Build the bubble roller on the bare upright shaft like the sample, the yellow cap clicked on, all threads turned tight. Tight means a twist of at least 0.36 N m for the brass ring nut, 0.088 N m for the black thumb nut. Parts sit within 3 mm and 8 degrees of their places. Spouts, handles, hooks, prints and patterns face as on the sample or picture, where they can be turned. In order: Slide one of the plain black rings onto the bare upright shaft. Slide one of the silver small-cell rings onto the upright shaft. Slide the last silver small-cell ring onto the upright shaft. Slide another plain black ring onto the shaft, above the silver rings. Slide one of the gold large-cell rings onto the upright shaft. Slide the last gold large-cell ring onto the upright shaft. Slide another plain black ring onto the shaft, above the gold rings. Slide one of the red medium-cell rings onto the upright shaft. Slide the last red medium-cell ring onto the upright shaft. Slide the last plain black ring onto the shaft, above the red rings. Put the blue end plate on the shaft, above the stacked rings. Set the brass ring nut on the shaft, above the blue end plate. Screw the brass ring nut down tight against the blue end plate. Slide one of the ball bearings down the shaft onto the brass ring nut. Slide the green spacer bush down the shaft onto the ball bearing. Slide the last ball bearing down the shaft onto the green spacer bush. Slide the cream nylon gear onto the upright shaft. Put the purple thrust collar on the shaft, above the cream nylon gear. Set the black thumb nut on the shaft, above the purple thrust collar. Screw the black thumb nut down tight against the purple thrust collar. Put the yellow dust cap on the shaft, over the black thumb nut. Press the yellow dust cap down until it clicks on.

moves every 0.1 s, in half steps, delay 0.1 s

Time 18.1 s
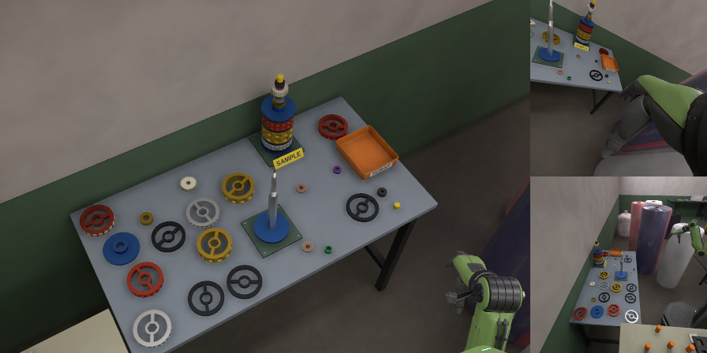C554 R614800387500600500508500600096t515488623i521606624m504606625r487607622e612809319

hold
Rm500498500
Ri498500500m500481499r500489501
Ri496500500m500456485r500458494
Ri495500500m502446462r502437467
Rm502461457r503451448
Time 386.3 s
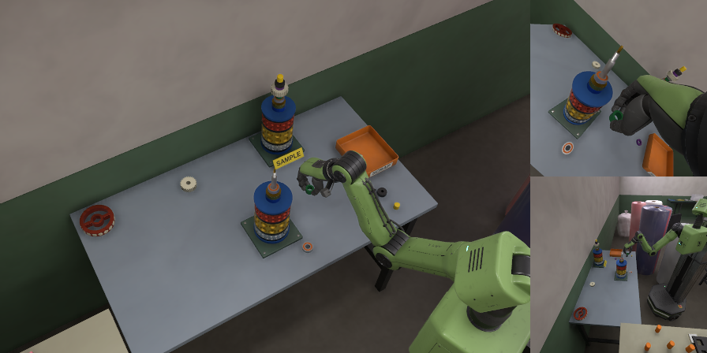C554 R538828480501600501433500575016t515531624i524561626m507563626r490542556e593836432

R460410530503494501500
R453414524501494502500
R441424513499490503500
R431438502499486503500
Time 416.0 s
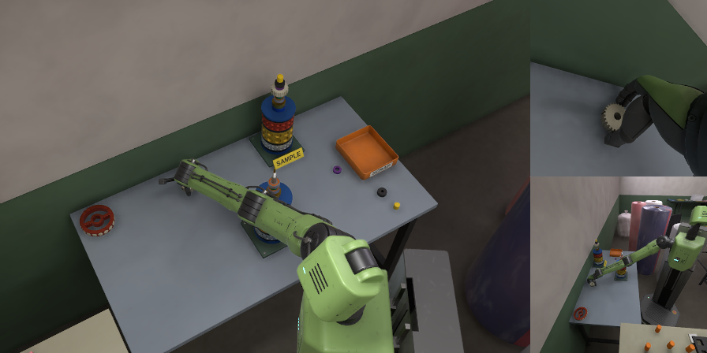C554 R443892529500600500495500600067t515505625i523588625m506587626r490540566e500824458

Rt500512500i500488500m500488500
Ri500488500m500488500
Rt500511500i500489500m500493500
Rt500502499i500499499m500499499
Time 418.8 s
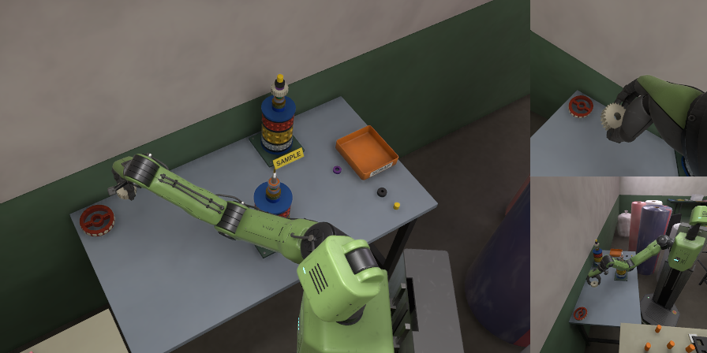C554 R408823476491600499449497586048t515514624i524578625m506577625r490542556e484821447

R475426426497478505500
R477426425497476505500t503523496r500501500
R479426425497476505500
R480428429497476505500
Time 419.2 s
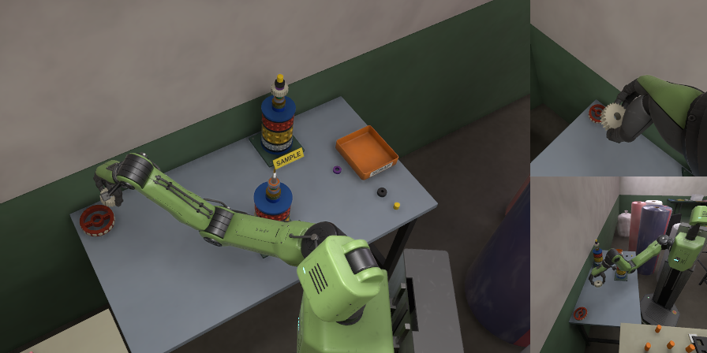C554 R402807460488599496434495575048t516514624i524578625m506577625r490543556e475816440

R483440438499480503500
R489454453499484503500
R494474475
hold
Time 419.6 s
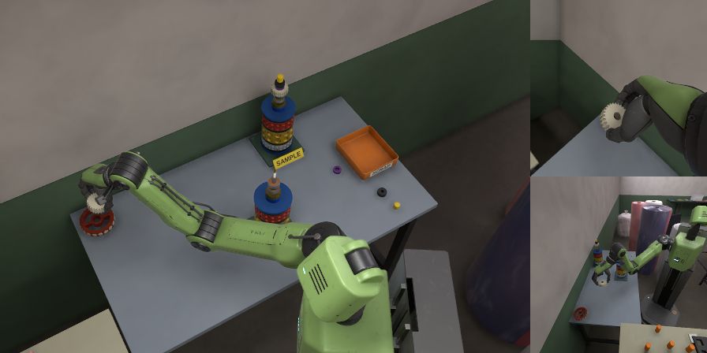C554 R399795448486599493425494566048t516514624i524578625m506577625r490543556e468809433

R499500498
hold
R499500498500500500500
hold
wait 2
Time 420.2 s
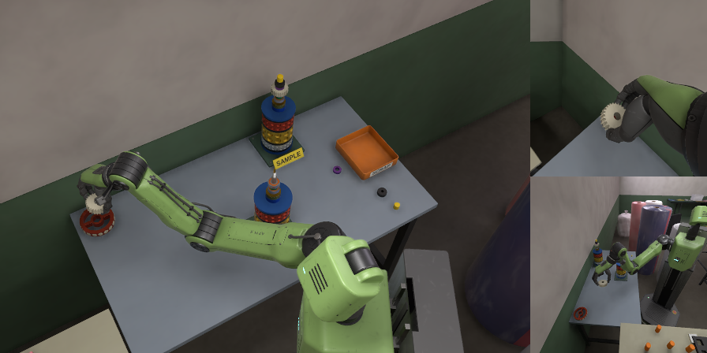C554 R399795448486599493425494565048t516514624i524578625m506577625r490543556e467808432

hold
B500500495
B500500481
B500500465
B500500457
B500500463
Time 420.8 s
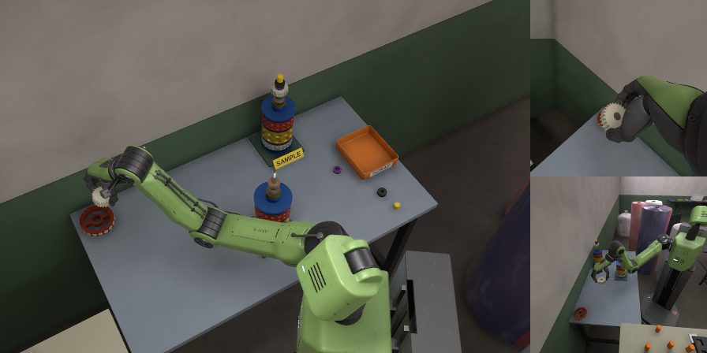C554 R404795455486599494428494569048t516514624i524578625m506577625r490543556e471808436

B500500481
B495500496
B485500502
B472500502
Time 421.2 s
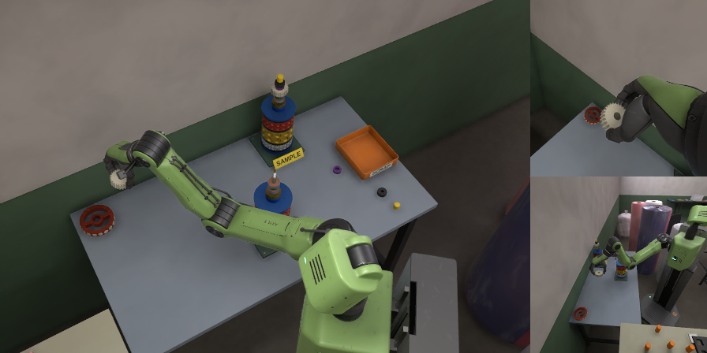C554 R412795466485599494433494574048t516514624i524578625m506577625r490543556e478808442

B460500501
B450500500
B443500500
B439500500
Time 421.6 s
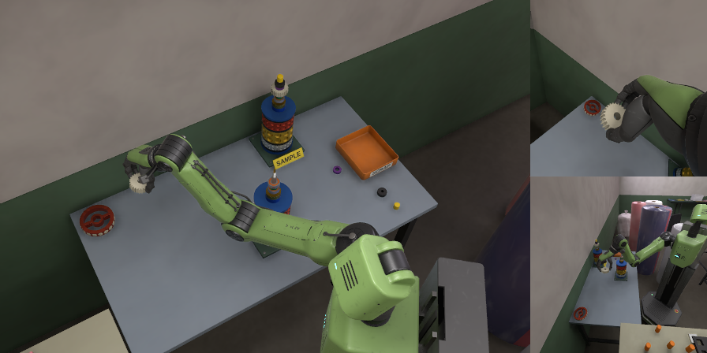C554 R428795462485599494433494574048t516514624i524578625m506577625r490543556e493808439

B437500500
Rt501523496i498488498m500489498 B438500500
B442500500
R497500499 B449500500
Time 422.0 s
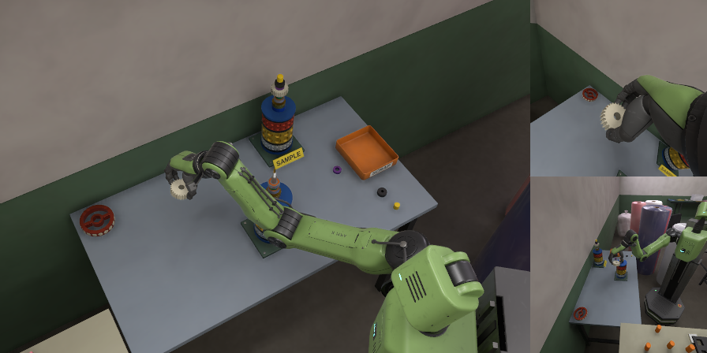C554 R455795457485599495433494574048t516514624i524578625m506577625r490543556e520808433

B457500500
B468500500
B479500500
B491500499
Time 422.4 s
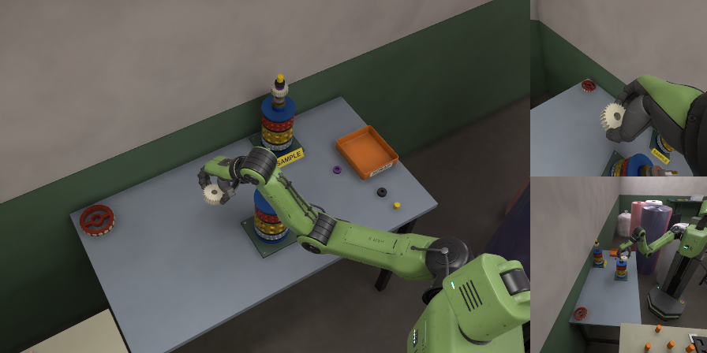C554 R474795453485599495433494574048t516514624i524578625m506577626r490543556e539808429

B499500493
B501500482
B501500469
R507496502 B500500457
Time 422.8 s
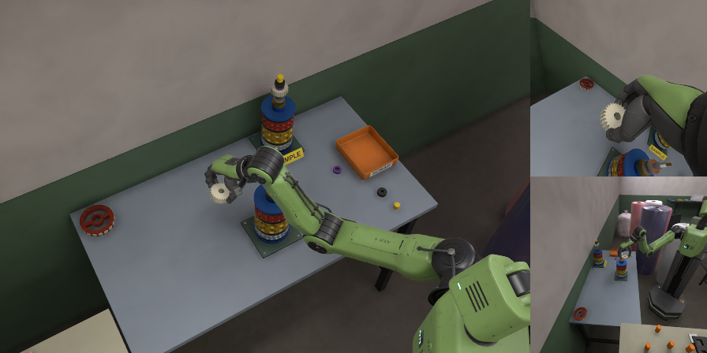C554 R478795455485599495435494576048t516514624i524578625m506577626r490543556e543808430

B500500447
R503498501 B500500439
B500500432
B500500427
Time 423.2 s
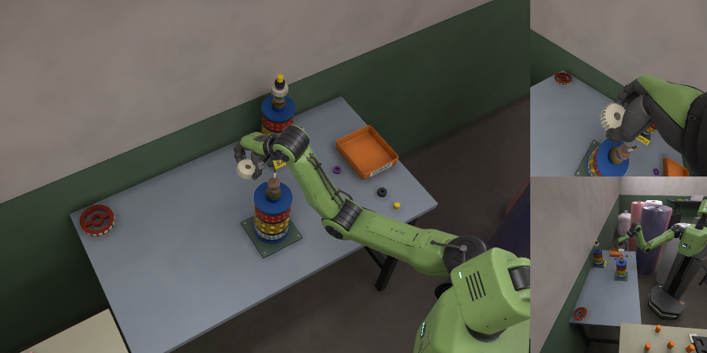C554 R498795476485599497447494585048t516514624i524578625m506577626r490543556e558808441

B500500425
B500500425
R500500500t500523496 B500500426
B500500430
